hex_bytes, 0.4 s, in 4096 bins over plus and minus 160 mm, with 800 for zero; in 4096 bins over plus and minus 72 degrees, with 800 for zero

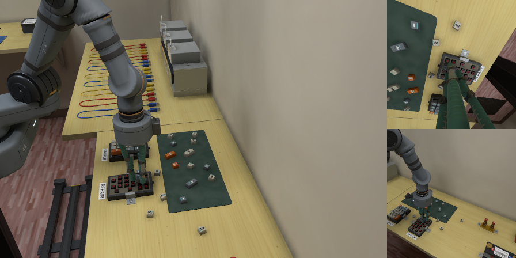R -164 641 746, 0 100 -1, -33 -1 -94, 20. Base. Camera 687, 0 54 84, 100 1 0

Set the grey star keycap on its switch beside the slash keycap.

8007F9819800800800B84800800800
